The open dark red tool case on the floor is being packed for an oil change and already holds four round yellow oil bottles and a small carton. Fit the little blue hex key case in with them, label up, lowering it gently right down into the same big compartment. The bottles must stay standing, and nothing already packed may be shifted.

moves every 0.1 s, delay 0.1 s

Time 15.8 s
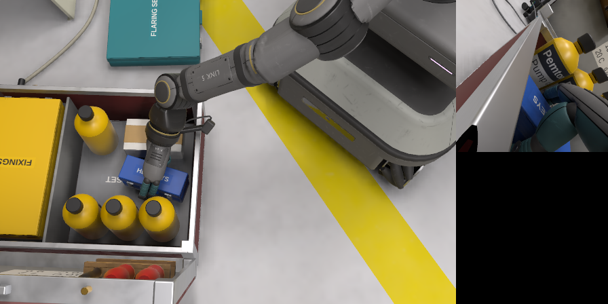C569 R462741326479598496470490405063t512500605i518577605m504575606e535646354

hold
R500499499
R500497499
R500493500
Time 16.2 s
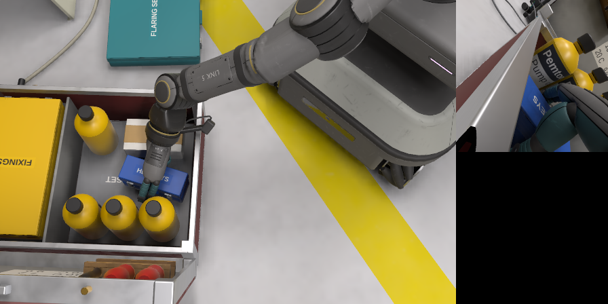C569 R462741326479598496470490405069t512498605i518580605m504579606e535645353

R500488500t500501500
R500483500
R500477499
R500471500
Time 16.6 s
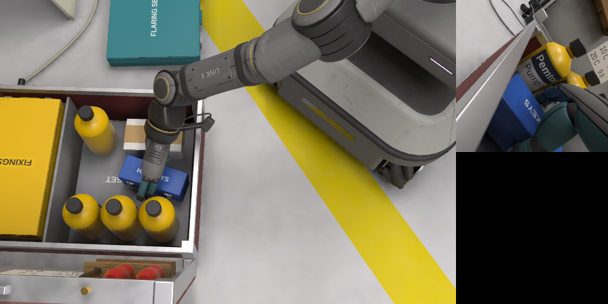C569 R462736326479598496470490405068t512499605i518580605m504579606e535641350

R500465500
R500459500
R501455500e507469482
R500450500500500499500e509467483
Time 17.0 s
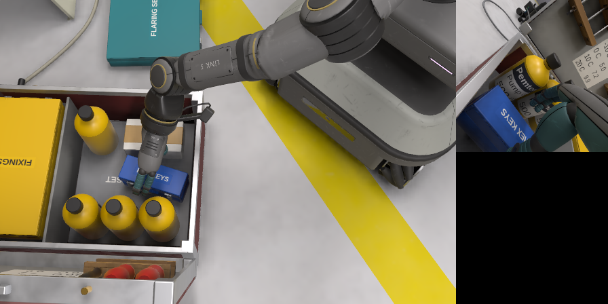C569 R462724326479598496470490405068t512499605i518580605m504579606e537632344

R500445500e511465484
R501441501t500495500i500504500m500505500
R504437502t500490499i500509499m500510500
R509436504
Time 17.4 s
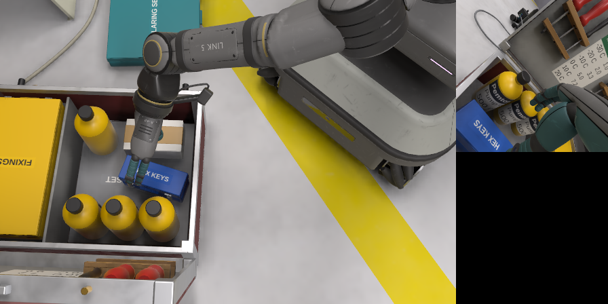C569 R462705326480598496470490405078t512494604i518585605m504584606e541619339

R515439508e521457489
R521446511e523462490
R523457513
R522467512
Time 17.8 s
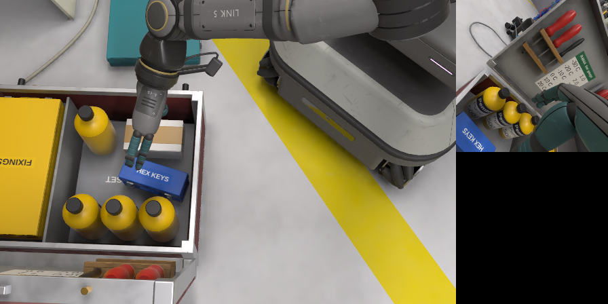C569 R468686329479598496470489405081t512490603i518589604m504589606e548606336

R517479510
R512487507
hold
hold
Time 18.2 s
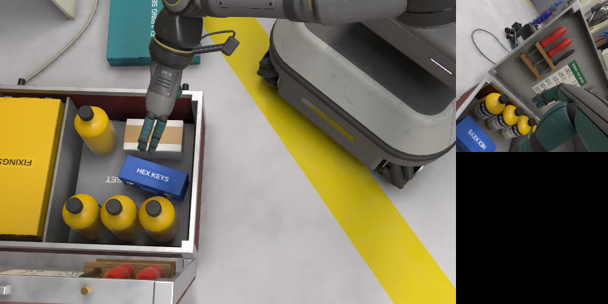C569 R473681332480598496470490405081t512489603i518589604m504589606e552600335

hold
hold
hold
hold
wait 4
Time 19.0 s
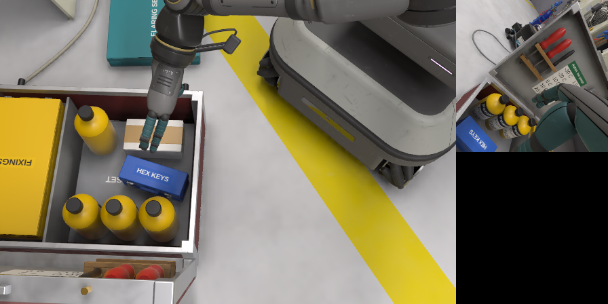C569 R473681332480598496470490405081t512489603i518589604m504589606e552600335

hold
hold
hold
hold
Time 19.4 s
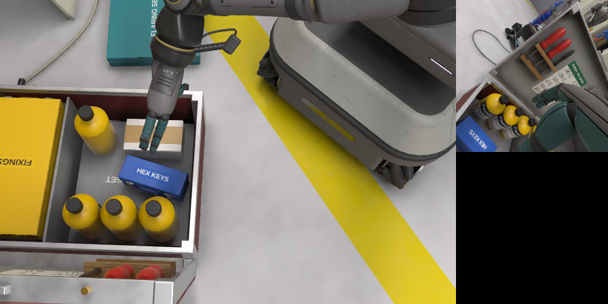C569 R473681332480598496470490405081t512489603i518589604m504589606e552600335

hold
hold
hold
hold
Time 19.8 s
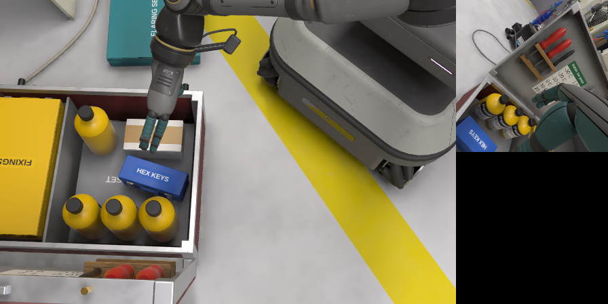C569 R473681332480598496470490405081t512489603i518589604m504589606e552600335

done
